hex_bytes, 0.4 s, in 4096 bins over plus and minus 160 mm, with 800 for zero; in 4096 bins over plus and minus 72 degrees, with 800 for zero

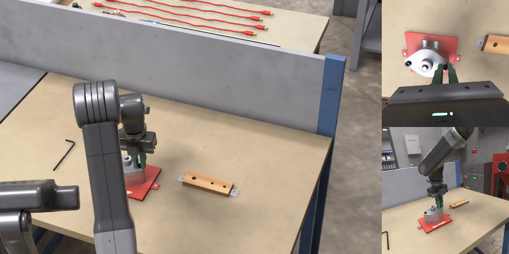R -218 1358 1345, 0 100 0, 98 0 -21, 12. Base. Camera 1443, -3 67 74, 100 5 0

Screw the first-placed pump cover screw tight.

801803802803800D50FFE800800800
